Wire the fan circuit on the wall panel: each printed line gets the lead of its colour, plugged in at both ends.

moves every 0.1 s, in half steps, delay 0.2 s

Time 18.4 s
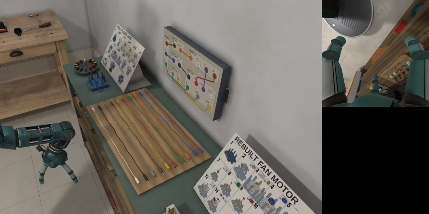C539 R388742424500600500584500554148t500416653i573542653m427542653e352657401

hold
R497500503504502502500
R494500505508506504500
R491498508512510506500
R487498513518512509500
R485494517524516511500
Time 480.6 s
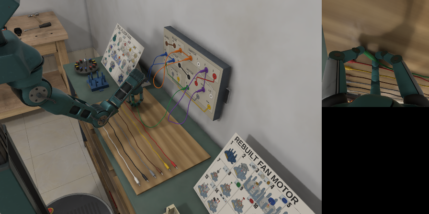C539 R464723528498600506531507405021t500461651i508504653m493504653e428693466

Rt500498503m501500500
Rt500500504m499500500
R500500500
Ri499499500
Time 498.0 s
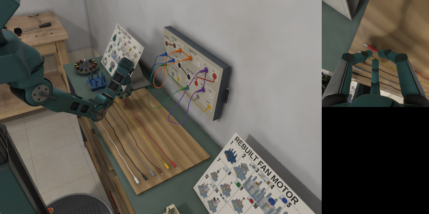C539 R448714536500600502554502416017t500483652i515508652m485508653e423691474

hold
hold
Rt500484500i499499500m501500500
hold
Rt500483500
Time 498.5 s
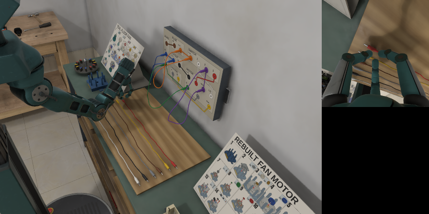C539 R448715536500600502554502416017t500483652i515508652m485508653e423690474

Rt500488500
hold
hold
hold
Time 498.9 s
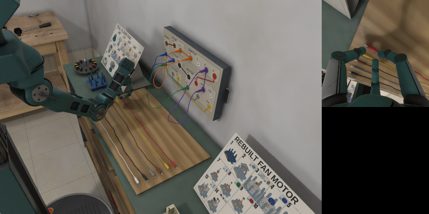C539 R448715536500600502554502416029t500463652i514508652m486508653e423690474

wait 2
R500510500498502501500
R498520501498504501500
R498526501500506500500
R497524500500504500500
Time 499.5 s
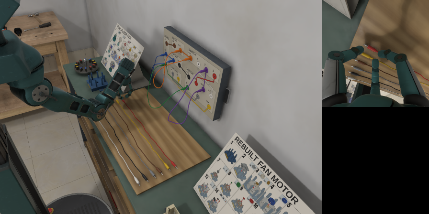C539 R448716536499600501554501416032t500459652i514508652m486508653e423690474

R497524500
R498522501
R500518500
R500512500
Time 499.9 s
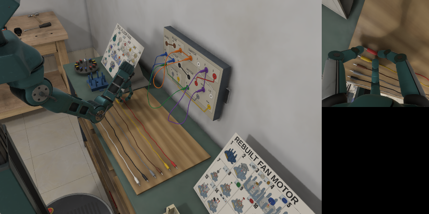C539 R448721536499600501552501414032t500459652i514508652m486508653e422692472

hold
R500504500t500501500
hold
Rt500502500
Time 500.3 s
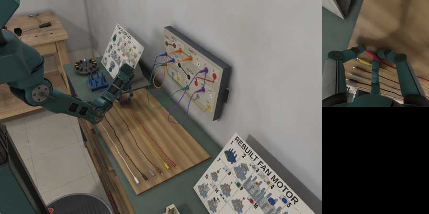C539 R448723536499600501552501414032t500459652i514508652m486508653e421693472

hold
Rt500502500
Rm499501500
Rt500501500
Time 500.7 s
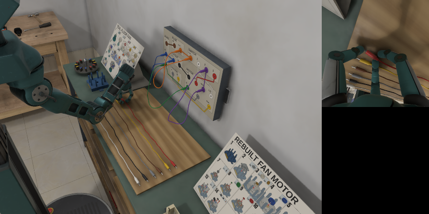C539 R448723536499600501552501414031t500460652i514508652m486508652e421693472

Rt500499500m499501501
Rt500498500i501500501
Rt500497500
Rt500497500i498499501m502499501
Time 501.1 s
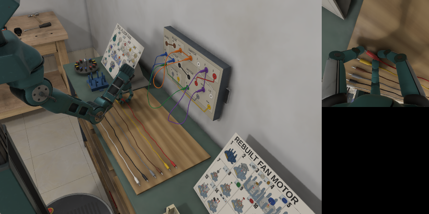C539 R448723536499600501552501414031t500461652i513508652m486508652e421693472

Rt500499500i492495500m508495500
hold
Rt500501500i492495500
Ri490494498
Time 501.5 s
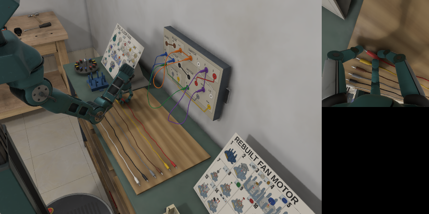C539 R448723536499600501552501414031t500458652i512507653m487507653e421693472

Rt500501500i488493496
Rt500501500i488493493
Ri491495494
Ri496498496
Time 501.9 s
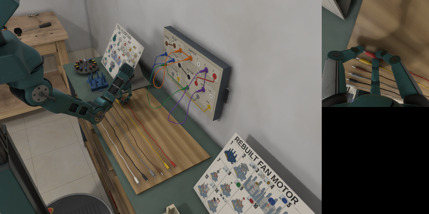C539 R448723536500600501552501414026t500459652i508504655m489506655e422693472

Ri499499497
Ri501500498
R500508500501502502500i500500497
Ri497498496
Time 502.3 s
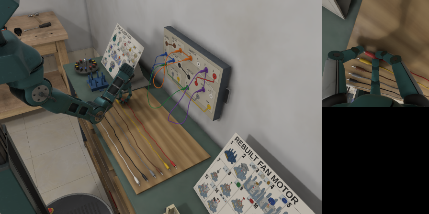C539 R448723536499600501552501414025t500459652i508505654m489506654e422693472

Ri495497496
Rt500501500i492495496
Rt500502500i490494497
Ri492495500
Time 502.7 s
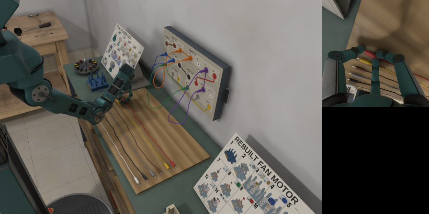C539 R448723536499600502551502414025t500459652i510506652m491505654e421693472

Rt500502500i489494497m509495496
Rt500501500i485492493m512493493
Ri483490489
Rt500499500i484491490
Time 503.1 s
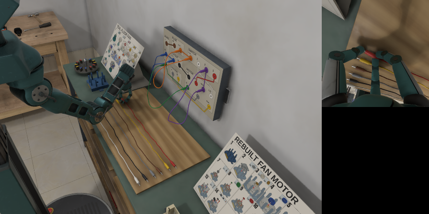C539 R448723536499600502551502414024t500461652i508505654m490506654e421693472

Rt500498500i485491490
Rt500497500
Ri486492491
Rt500500501i496498496
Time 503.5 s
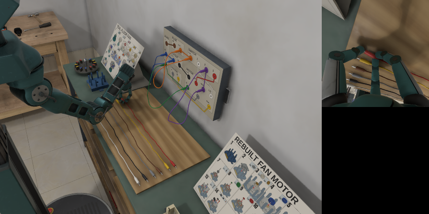C539 R448723536499600502551502414023t500460652i507504654m491505654e421693472

Rt500501500
Ri495497495
Rt500502499i491495493
Ri488493491
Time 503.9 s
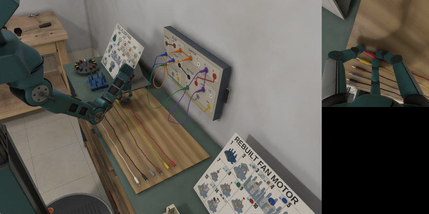C539 R448723536499600502551502414025t500459653i509505653m491505653e421693472

Rt500503499i484491489
hold
Rt500499500i500500501
Rt500498501
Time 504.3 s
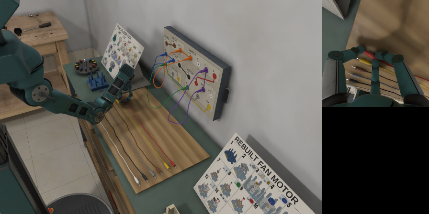C539 R448723536499600502551502414018t500460652i504502648m494504652e421693472

Rt500497502
hold
Rt500500501
Rt500502500
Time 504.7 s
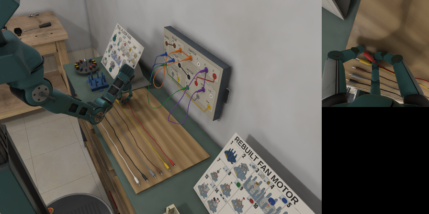C539 R448723536499600502551502414021t500459652i507504651m494503652e421693471

Rt500504500
R499502498504500505500t500505499
R500498497516498510500t500506498
R502496496521500514500t500505497
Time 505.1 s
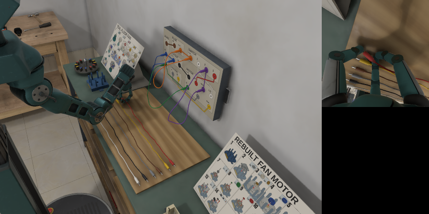C539 R448723536499600502551502414021t500459653i508504651m495503651e421693471

R503496497515500509500t500501498
Rt500497500
Rt500495502
R498500501
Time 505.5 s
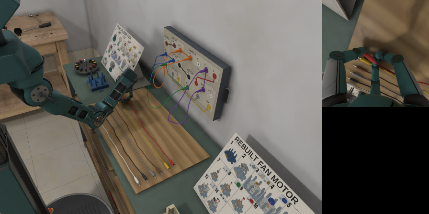C539 R448723536492599513550516415017t500464651i508505651m496503651e422695467

hold
hold
hold
hold
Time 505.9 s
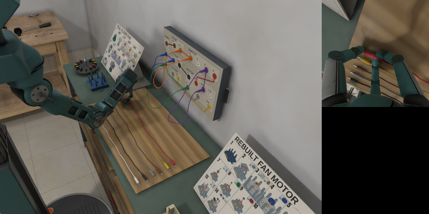C539 R448723536492599513551516415020t500459653i508505651m496502651e422695467

R500498500507494505500
R502498499514486511500
R503498497521482516500
R503496497525482518500
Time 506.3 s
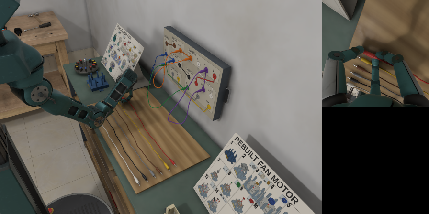C539 R448723536490598515552518416020t500459653i508505651m496502651e423695467

R503496497528484521500
R502498499527484524500
R502498499527488524500
R504498499529492526500
